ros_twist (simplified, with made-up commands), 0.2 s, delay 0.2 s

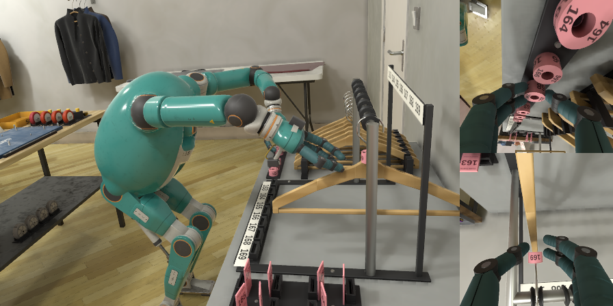R 727 -608 214, 84 6 -54, -7 100 1, 20, tips 0 -19 146, 12 19 147, -12 18 146. L 487 80 2, 16 -52 -84, 95 31 -1, 24, tips 0 20 145, 12 -21 146, -12 -21 146. Base. Camera 752 -1446 547, -28 90 -33, 96 26 -10

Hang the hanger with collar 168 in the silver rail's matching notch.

right_twist: {linear: {x: -0.017, y: 0.234, z: -0.041}, angular: {x: 0.04, y: 0.04, z: 0.03}}
right_gripper: {position: 0.020}
right_thumb: {thumb_x: 0.000, thumb_y: 0.000, thumb_z: 0.000}
right_index: {index_x: 0.000, index_y: 0.000, index_z: 0.000}
right_middle: {middle_x: 0.000, middle_y: 0.000, middle_z: 0.000}
left_twist: {linear: {x: -0.002, y: 0.015, z: 0.146}, angular: {x: -0.10, y: 0.33, z: 0.17}}
left_gripper: {position: 0.009}
left_thumb: {thumb_x: 0.000, thumb_y: 0.000, thumb_z: 0.000}
left_index: {index_x: 0.000, index_y: 0.000, index_z: 0.000}
left_middle: {middle_x: 0.000, middle_y: 0.000, middle_z: 0.000}
cmd_vel: {linear: {x: 0.000, y: 0.000}, angular: {z: 0.00}}
